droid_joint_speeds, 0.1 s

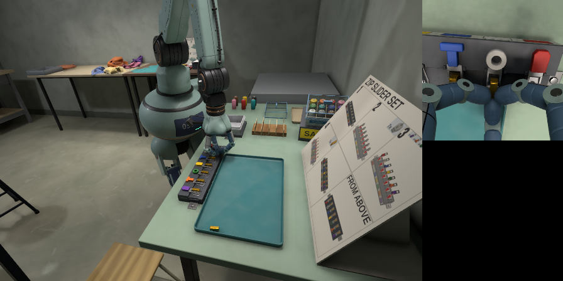R joints 6 30 132 4 11 -114, 334 -40 26, 0 0 -100, -24 97 0, 2, tips 0 -11 132, 9 6 132, -5 3 131. Torso joints 288. Base. Camera 878 -403 433, -75 46 -48, 56 82 -8

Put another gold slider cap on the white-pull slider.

[0.00, 0.03, 0.00, 0.01, -0.02, -0.01, 1.00, 0.000, 0.020, -0.020, -0.030, -0.020, -0.030, 0.030, -0.020, -0.030, 0.000, 0.000, 0.000, 0.00]
